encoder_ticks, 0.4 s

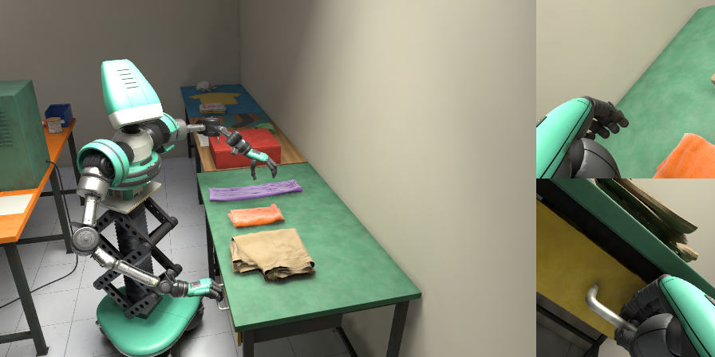R joints 18 49 -46 76 3 19 42, 520 -242 686, 47 32 -82, 68 46 57, 0, tips 16 44 123, 21 59 125, 4 58 125, -12 62 122, -28 60 109. L joints 76 64 -67 118 41 -75 65, 555 246 1009, 20 4 -98, -96 -17 -20, 76, tips 15 -1 125, 21 -92 126, 4 -92 126, -12 -92 122, -27 -92 108. Torso joints 256. Base. Camera 1114 -1424 1841, -28 86 -43, 95 31 1
2253,2609,1528,2916,2081,2268,2528,0,16,44,123,21,59,125,4,58,125,-12,62,122,-28,60,109,2917,2779,1286,3394,2516,1190,2782,76,15,-1,125,21,-92,126,4,-92,126,-12,-92,122,-27,-92,108,256,0,0,2048

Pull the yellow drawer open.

2222,2620,1554,2935,2092,2272,2516,0,20,74,106,20,43,118,4,49,121,-12,58,120,-27,57,108,2917,2780,1286,3398,2516,1188,2784,76,15,-1,125,21,-92,126,4,-93,126,-12,-93,122,-28,-94,107,257,0,0,2048
